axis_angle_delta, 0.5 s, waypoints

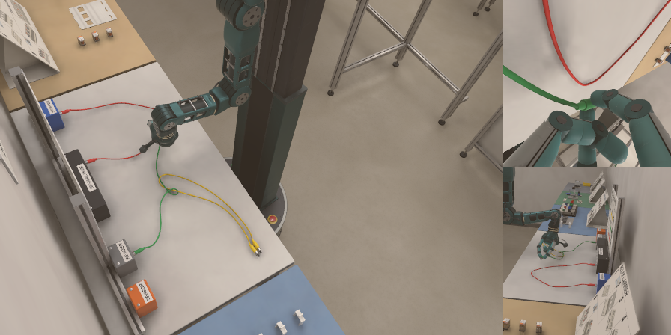R 279 -142 924, -32 -69 -65, -27 -59 76, 20, tips 0 29 105, 12 7 154, -11 6 154. Base. Camera 801 755 2256, -42 -35 -84, -75 65 10

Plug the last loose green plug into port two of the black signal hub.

position: 7.2 1.8 1.0; rotation: 0.01 -0.01 1.00 34.2; gripper: 0.5; thumb: 0.0 0.0 0.0; index: -1.1 -0.7 -0.6; middle: 1.1 -0.7 -0.6
base: 0.0 0.0 0.0
